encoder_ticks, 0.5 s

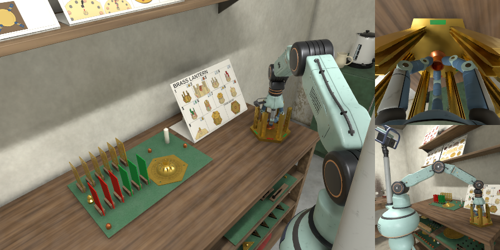R joints 45 60 63 4 54 11, 447 -460 865, -1 0 -100, 54 -84 -1, 22, tips 0 -18 146, 16 9 146, -18 10 146. Torso joints 312. Base. Camera -53 526 1587, 61 -55 -57, -69 -72 -5
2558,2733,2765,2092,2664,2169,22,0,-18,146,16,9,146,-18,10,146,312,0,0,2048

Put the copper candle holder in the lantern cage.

2559,2738,2764,2092,2659,2167,7,0,-2,138,-3,-2,135,1,-4,134,312,0,0,2048
